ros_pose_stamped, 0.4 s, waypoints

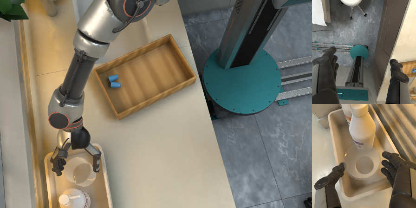R 435 -825 86, 63 -15 -76, -26 -96 -3, 88, tips 0 -54 145, 23 52 147, 0 52 147, -23 51 146. L 479 -74 371, 0 0 -100, 0 -100 0, 126, tips 0 76 145, 23 -74 147, 0 -74 147, -23 -74 147. Camera 630 -631 1105, -31 7 -95, 22 98 0
right_pose: {position: {x: 0.4354, y: -0.8251, z: 0.0865}, orientation: {x: 0.930, y: -0.129, z: 0.342, w: 0.032}}
right_gripper: {position: 0.0880}
right_thumb: {thumb_x: 0.0000, thumb_y: -0.0539, thumb_z: 0.1449}
right_index: {index_x: 0.0230, index_y: 0.0516, index_z: 0.1465}
right_middle: {middle_x: 0.0000, middle_y: 0.0518, middle_z: 0.1468}
right_ring: {ring_x: -0.0230, ring_y: 0.0513, ring_z: 0.1463}
left_pose: {position: {x: 0.4786, y: -0.0742, z: 0.3713}, orientation: {x: 1.000, y: 0.000, z: 0.000, w: 0.000}}
left_gripper: {position: 0.1261}
left_thumb: {thumb_x: 0.0000, thumb_y: 0.0758, thumb_z: 0.1449}
left_index: {index_x: 0.0230, index_y: -0.0741, index_z: 0.1465}
left_middle: {middle_x: 0.0000, middle_y: -0.0741, middle_z: 0.1465}
left_ring: {ring_x: -0.0230, ring_y: -0.0741, ring_z: 0.1465}

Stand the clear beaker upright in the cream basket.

right_pose: {position: {x: 0.3847, y: -0.7896, z: 0.1762}, orientation: {x: 0.930, y: -0.126, z: 0.343, w: 0.032}}
right_gripper: {position: 0.0882}
right_thumb: {thumb_x: 0.0000, thumb_y: -0.0540, thumb_z: 0.1450}
right_index: {index_x: 0.0230, index_y: 0.0520, index_z: 0.1465}
right_middle: {middle_x: 0.0000, middle_y: 0.0520, middle_z: 0.1467}
right_ring: {ring_x: -0.0230, ring_y: 0.0518, ring_z: 0.1463}
left_pose: {position: {x: 0.4785, y: -0.0741, z: 0.3714}, orientation: {x: 1.000, y: 0.000, z: 0.000, w: 0.000}}
